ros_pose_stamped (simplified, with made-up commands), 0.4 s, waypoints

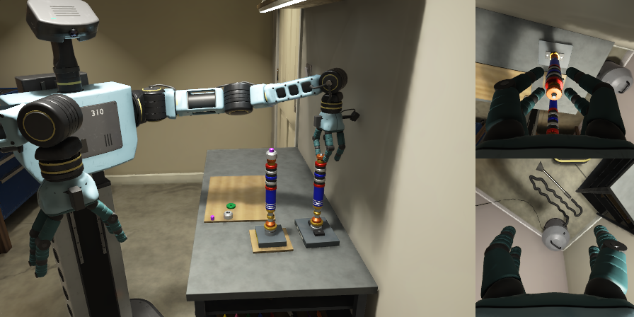R 530 -172 312, 0 0 -100, 0 100 0, 112, tips 19 -66 131, 19 66 131, -19 66 131, -19 -66 131. L 529 558 283, 0 0 -100, 88 -48 0, 31, tips 19 24 131, 19 -23 131, -19 -24 131, -19 24 131. Base. Camera 1080 -300 658, -70 62 -36, 67 74 -2
right_pose: {position: {x: 0.5298, y: -0.1723, z: 0.3125}, orientation: {x: 0.000, y: -1.000, z: 0.000, w: 0.001}}
right_gripper: {position: 0.1117}
right_thumb: {thumb_x: 0.0186, thumb_y: -0.0658, thumb_z: 0.1312}
right_index: {index_x: 0.0186, index_y: 0.0657, index_z: 0.1312}
right_middle: {middle_x: -0.0186, middle_y: 0.0657, middle_z: 0.1312}
right_ring: {ring_x: -0.0186, ring_y: -0.0657, ring_z: 0.1312}
left_pose: {position: {x: 0.5292, y: 0.5576, z: 0.2834}, orientation: {x: -0.861, y: -0.509, z: 0.000, w: 0.001}}
left_gripper: {position: 0.0314}
left_thumb: {thumb_x: 0.0186, thumb_y: 0.0242, thumb_z: 0.1311}
left_index: {index_x: 0.0186, index_y: -0.0235, index_z: 0.1312}
left_middle: {middle_x: -0.0186, middle_y: -0.0242, middle_z: 0.1312}
left_ring: {ring_x: -0.0186, ring_y: 0.0239, ring_z: 0.1309}
base: {forward: 0.0000, left: 0.0000, turn_left: 0.000}

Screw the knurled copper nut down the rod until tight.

right_pose: {position: {x: 0.5297, y: -0.1722, z: 0.3125}, orientation: {x: 0.000, y: -1.000, z: 0.000, w: 0.001}}
left_pose: {position: {x: 0.5244, y: 0.5591, z: 0.2834}, orientation: {x: -0.789, y: -0.615, z: -0.003, w: 0.001}}
left_gripper: {position: 0.0342}
left_thumb: {thumb_x: 0.0186, thumb_y: 0.0249, thumb_z: 0.1316}
left_index: {index_x: 0.0186, index_y: -0.0251, index_z: 0.1318}
left_middle: {middle_x: -0.0186, middle_y: -0.0257, middle_z: 0.1315}
left_ring: {ring_x: -0.0186, ring_y: 0.0256, ring_z: 0.1313}
base: {forward: -0.0001, left: -0.0001, turn_left: 0.000}
